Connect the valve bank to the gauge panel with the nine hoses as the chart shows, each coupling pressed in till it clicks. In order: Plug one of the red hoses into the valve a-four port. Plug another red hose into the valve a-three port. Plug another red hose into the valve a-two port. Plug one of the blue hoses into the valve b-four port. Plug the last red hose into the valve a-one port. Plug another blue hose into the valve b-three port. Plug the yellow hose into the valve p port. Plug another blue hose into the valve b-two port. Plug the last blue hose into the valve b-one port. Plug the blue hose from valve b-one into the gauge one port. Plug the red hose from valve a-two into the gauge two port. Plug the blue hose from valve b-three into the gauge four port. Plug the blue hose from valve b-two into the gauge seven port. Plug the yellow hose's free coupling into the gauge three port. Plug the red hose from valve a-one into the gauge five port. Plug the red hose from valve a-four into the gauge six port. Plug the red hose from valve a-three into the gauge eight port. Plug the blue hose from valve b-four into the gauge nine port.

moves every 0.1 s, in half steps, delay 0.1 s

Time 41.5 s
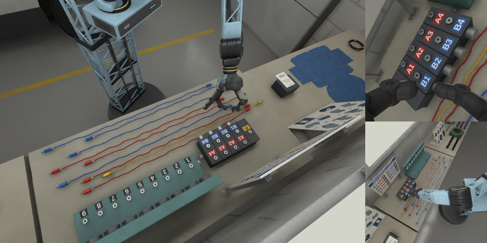C564 R571679357515579440427549547022t500476658i530618663m500522660r470625657e534540472

R548504528530514490500i500505496e535572572
R552506530534516492500i500505496e524552532
R552508530538516494500i500504496
R554512530538516496500
R554516532538514498500i500503497
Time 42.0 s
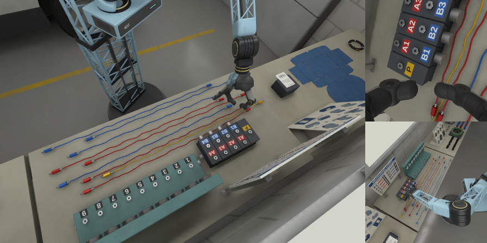C564 R584681365514592463438537569022t500476658i530621660m500522660r470625657e541553480

R558520531538514500500i500503497
R558524531540514502500
R560530531540512506500
R560536531540510508500
R560546529536506510500i500503497
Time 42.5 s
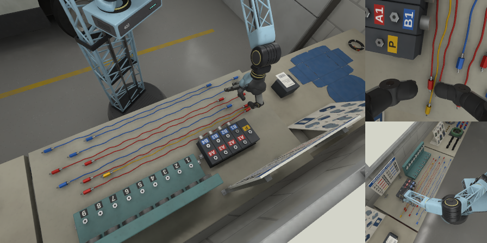C564 R599687374508599493446510584022t500476658i530621661m500522660r470625657e545563468

R556556528532504512500
R544558524522500510500
R530556518i500503497
R516544510
R506530504500498498500i500503497
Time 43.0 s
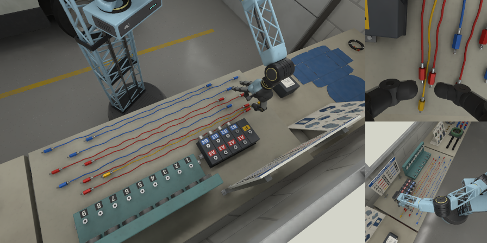C564 R608700380500600509447493585022t500476658i530619662m500522660r470625657e548578458

R502516498i500503497
Ri500503497
Ri500503497
Ri500504496
hold
R498506500i500506495
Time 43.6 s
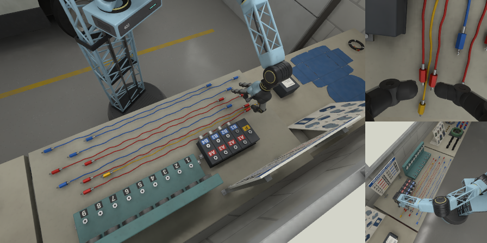C564 R609702380501600508446493584022t500476658i530615665m500522660r470625657e549579457

R494520496
R490538494
R488552492500498498500i500505496
R488560492498498498500i500505496
R490562494i500505496
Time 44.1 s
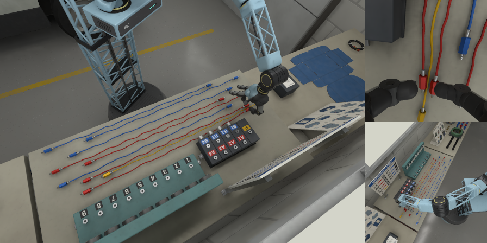C564 R607710379501600508446494584022t500476658i530619662m500522660r470625657e549584455

R500558500i500504496
R512550508i500503497
R522534514
R524516518
R520502514
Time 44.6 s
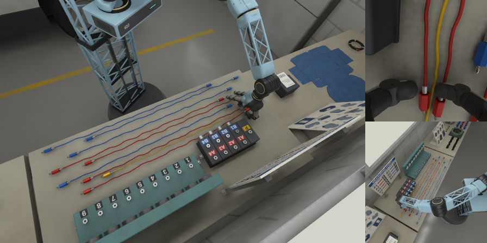C564 R609722380501600508446494584022t500476658i530624657m500522660r470625657e550592455

R508496506
R496496498
R490500492
R490502492
R494504494
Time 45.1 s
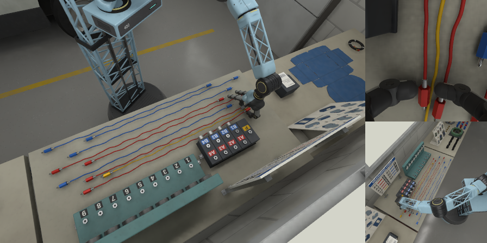C564 R610722381501600508446494584022t500476658i530624657m500522660r470625657e550592455

R498504498
hold
hold
hold
R498502500
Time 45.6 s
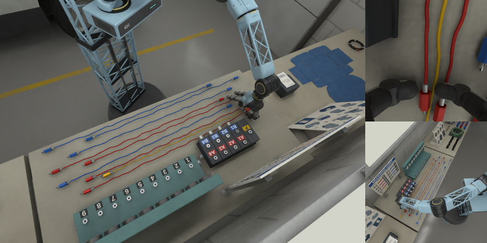C564 R609723380501600508446494584022t500476658i530624657m500522660r470625657e550592454

hold
hold
R500502500
hold
hold
